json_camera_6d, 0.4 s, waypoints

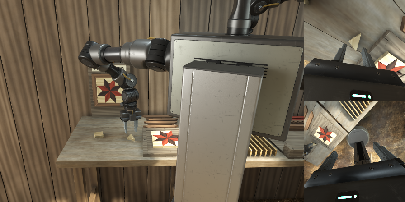R 364 -129 939, -2 94 35, 89 18 -43, 110. L -119 166 1249, -1 94 34, 92 -12 37, 46. Base. Camera 654, 2 -94 -35
{"right": {"position": [0.364, -0.129, 0.939], "rotation": [0.465, -0.301, 0.833, 0.885, 0.179, -0.430], "gripper": 0.110}, "left": {"position": [-0.119, 0.166, 1.249], "rotation": [-0.388, -0.323, 0.863, 0.922, -0.121, 0.369], "gripper": 0.046}, "base": [0.000, 0.000, 0.000]}

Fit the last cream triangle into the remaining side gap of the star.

{"right": {"position": [0.364, -0.129, 0.939], "rotation": [0.465, -0.301, 0.833, 0.885, 0.179, -0.429], "gripper": 0.110}, "left": {"position": [-0.124, 0.171, 1.252], "rotation": [-0.397, -0.328, 0.857, 0.917, -0.120, 0.379], "gripper": 0.046}, "base": [0.000, 0.000, 0.000]}
